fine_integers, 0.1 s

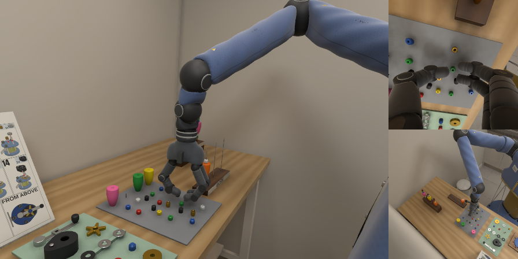R 627 82 27, -1 0 -100, -78 -63 1, 14, tips 0 -19 159, 15 17 160, -15 18 160. Base. Camera 44 453 393, 81 -55 -22, -54 -84 7
62655,8232,2705,28263,-13573,-78,1442,0,-1944,15883,1517,1732,15984,-1517,1764,15987,0,0,0

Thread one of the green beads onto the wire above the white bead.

62675,8265,2471,28268,-13580,-77,1474,0,-1937,15885,1517,1742,15977,-1517,1787,15980,-3,9,-1
